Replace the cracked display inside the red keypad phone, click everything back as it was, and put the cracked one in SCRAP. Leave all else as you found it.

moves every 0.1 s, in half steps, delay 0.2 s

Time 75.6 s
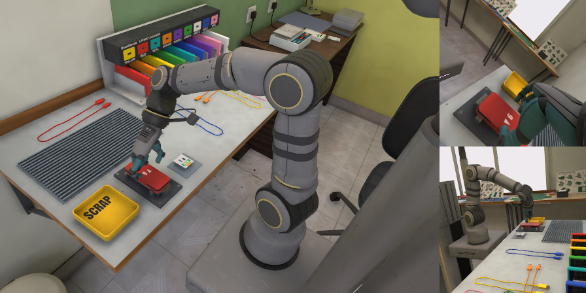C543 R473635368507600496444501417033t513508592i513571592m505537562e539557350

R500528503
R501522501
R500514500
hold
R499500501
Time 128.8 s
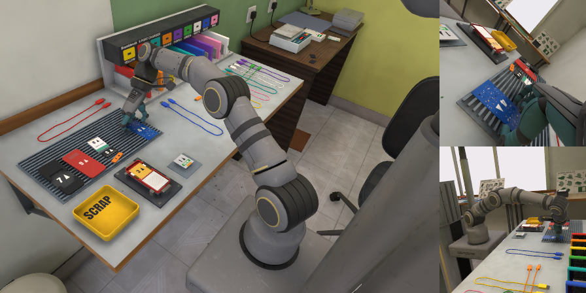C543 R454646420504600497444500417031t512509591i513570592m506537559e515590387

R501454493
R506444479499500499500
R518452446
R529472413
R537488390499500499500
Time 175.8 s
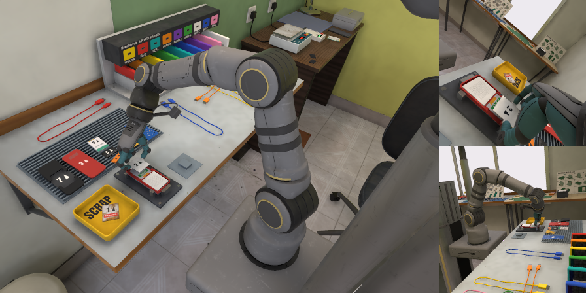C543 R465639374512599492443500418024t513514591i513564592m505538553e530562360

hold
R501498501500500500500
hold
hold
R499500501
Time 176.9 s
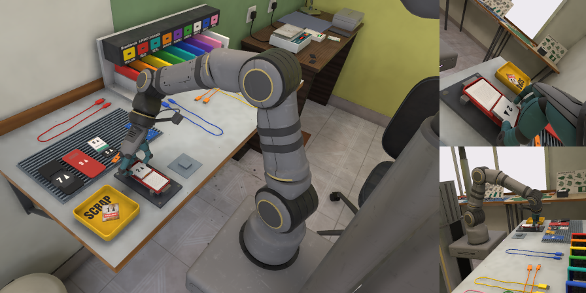C543 R465641373511599493443500418024t513514591i513564592m505538553e530562360

hold
Rt500504499i501496499
Rt499500500i500499500
Rt500499500i500501500
Rt499498500i499502500
R500502500t499497500i500503500
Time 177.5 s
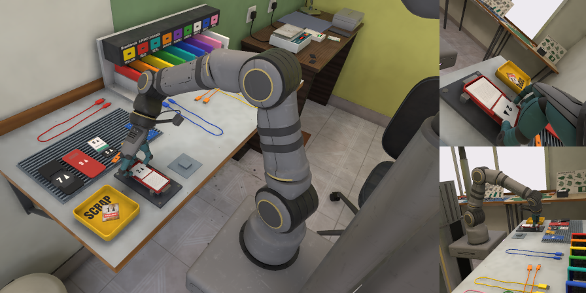C543 R465642373510599493443500418025t513513591i513564592m505538553e530562360

Ri500503500
Ri500503500m500499503
Rm500500505
R501494501501500501500i500501500m500500505
R501488501503500503500m500500505
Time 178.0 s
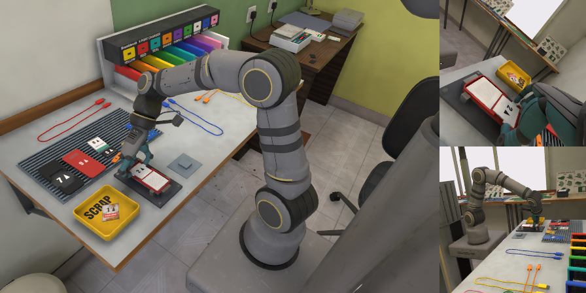C543 R465642373510599493443500418029t513510591i513568592m505537555e530562360

R513486509504500504500m500500504
R531490526503500506500m500499504
R538498533
R528504523
R512512511
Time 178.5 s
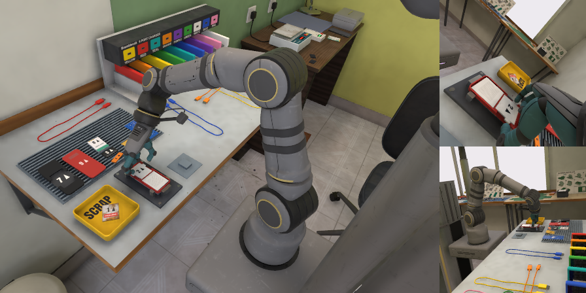C543 R469641376507600495443500418029t513510591i513568592m505536562e533560359

R501522501
R500528500
R501534501
R501536501
Ri499501504
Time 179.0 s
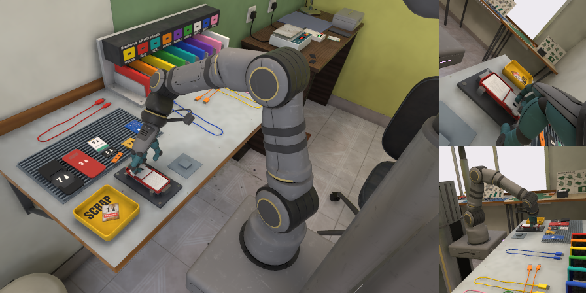C543 R470643377506600494443499418029t513510591i514568588m505536562e533561360

R502520504i498501507
R503502506i498502508
R503488506i498503509
R503476506i498503508
R500478503
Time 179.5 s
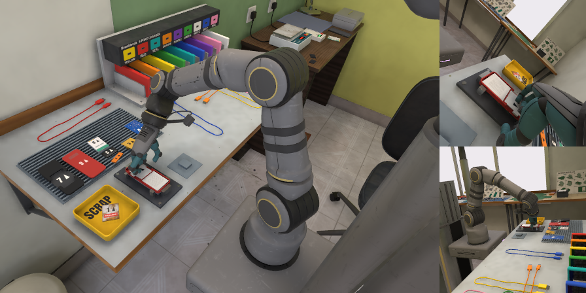C543 R470642377506600493444498417029t513510591i513568590m505536562e533561360

R499484501
Ri500499498
R500496500i501498497
Ri501498497
Ri500499498
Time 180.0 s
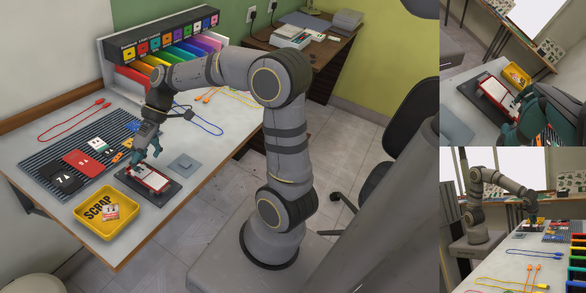C543 R470640378507600495443500418029t513510591i512569593m505536562e534560358

R499496504t500499500i500501499
R493488510i500502499
R484484526
R470488544
R457494567
R441500587
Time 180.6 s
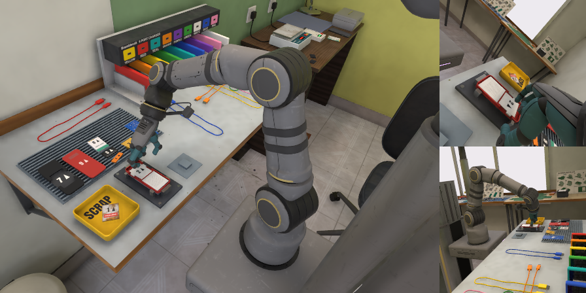C543 R469637380507600495443500418031t513509591i513569591m505536562e532561361

R440504591e440554562
R448512580
R465520555501500501500
R481526529
R493522510
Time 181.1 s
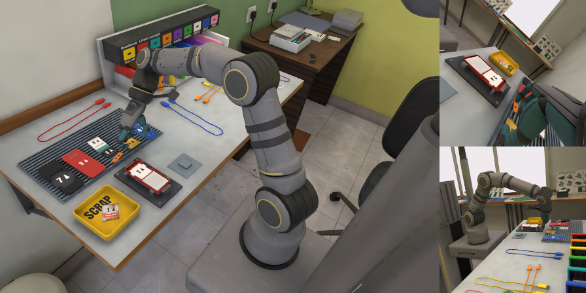C543 R458638397508600494444500417031t513509591i513570591m505536562e521572373

hold
R500504500
hold
hold
hold
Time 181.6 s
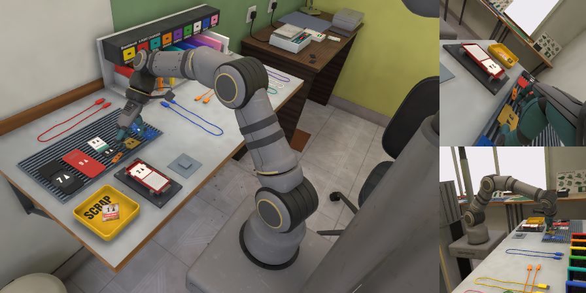C543 R456642399507600495444500417031t513509591i513570591m505536562e520573374

R500508500
R500518500500498500500
R500522500
R501518501
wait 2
R500500500
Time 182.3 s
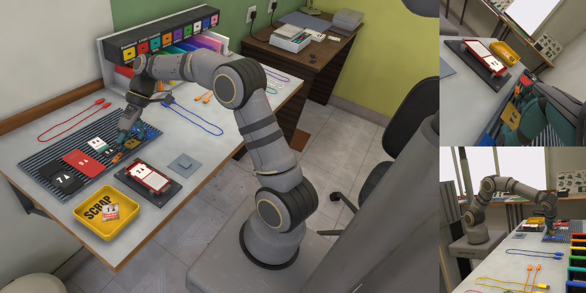C543 R456645399507600495444500417031t513509591i513570591m505536562e519574375

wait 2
Rt501504499i501495500
hold
Rt500505499i500495500
Rt500505500i500495500
Ri500495500
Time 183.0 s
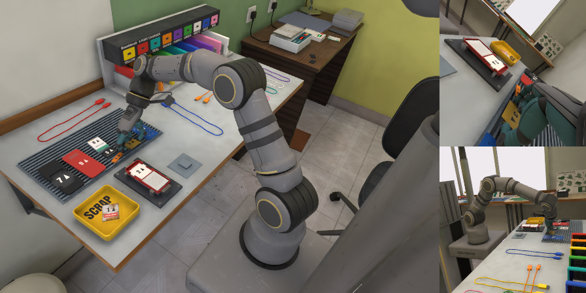C543 R456645399507600495444500417026t513513590i514566591m505536562e519574375

Rt500500501i500499500
Rt500503499i500496499m500500499
Rm500500498
Rt501504499i501496499m500500497
R500496500t501505499i501495499
R500488500i501494499m500500497
R500478500t500506498i501493498
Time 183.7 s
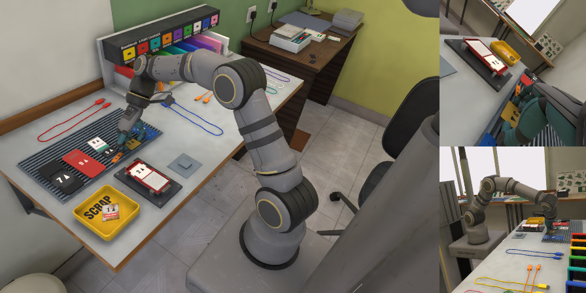C543 R456645399507600495444500417024t513513591i513564591m505536560e519574375

R505470491500500497500
R513468474498500496500t500508498i501492497m500500497
R524472448
R534482422496500496500
R542492405496500496500m500500498
